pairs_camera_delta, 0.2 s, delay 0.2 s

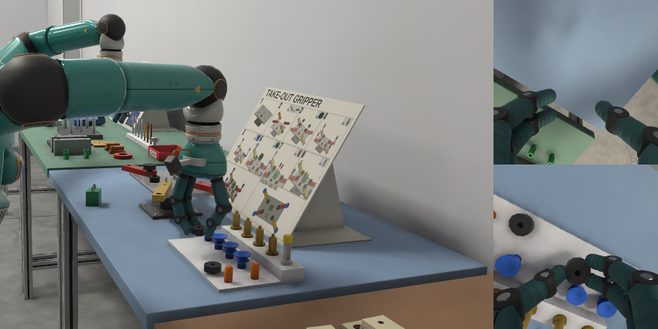R -78 104 1067, -4 98 20, -82 -15 55, 18, tips 0 -17 145, 12 18 147, -12 16 146. L -363 -124 1677, -5 98 19, -56 13 -82, 41, tips 0 30 145, 12 -29 146, -12 -29 146. Base. Camera 1217, 5 -98 -19

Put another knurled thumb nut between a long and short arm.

R: position x=-23 y=-46 z=+56 rotation rx=+1.3 ry=-29.1 rz=-5.9 grip=-15 thumb thumb_x=+0 thumb_y=+11 thumb_z=-5 index index_x=+0 index_y=-12 index_z=-4 middle middle_x=+0 middle_y=-8 middle_z=-3 | L: position x=+0 y=+0 z=+0 grip=-1 thumb thumb_x=+0 thumb_y=+0 thumb_z=+0 index index_x=+0 index_y=+0 index_z=+0 middle middle_x=+0 middle_y=+1 middle_z=+0 | base forward=+0 left=+0 turn_left=+0.0
